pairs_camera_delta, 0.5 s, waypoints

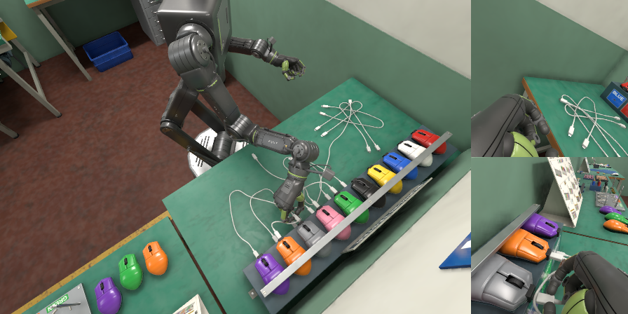R 192 197 742, 32 80 51, -82 50 -28, 2, tips 16 35 106, 19 58 109, 6 45 63, -10 43 56, -22 42 51. L 284 -356 1047, 40 92 1, -90 40 -17, 10, tips 17 -29 106, 17 -65 108, 6 -43 74, -10 -40 66, -21 -39 59. Base. Camera 855, -5 -48 -87

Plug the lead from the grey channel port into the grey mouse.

R: position x=-8 y=-9 z=+5 rotation rx=+0.0 ry=-0.1 rz=+0.0 grip=-2 thumb thumb_x=+3 thumb_y=+7 thumb_z=-2 index index_x=+1 index_y=-8 index_z=-4 middle middle_x=+0 middle_y=+0 middle_z=+0 ring ring_x=+0 ring_y=+0 ring_z=+0 little little_x=+1 little_y=-1 little_z=+1 | L: position x=+0 y=+0 z=+0 grip=+1 thumb thumb_x=+0 thumb_y=+1 thumb_z=+0 index index_x=+0 index_y=+0 index_z=+0 middle middle_x=+0 middle_y=+0 middle_z=+0 ring ring_x=+0 ring_y=+0 ring_z=+0 little little_x=+1 little_y=+0 little_z=-1 | base forward=+0 left=+0 turn_left=+0.0
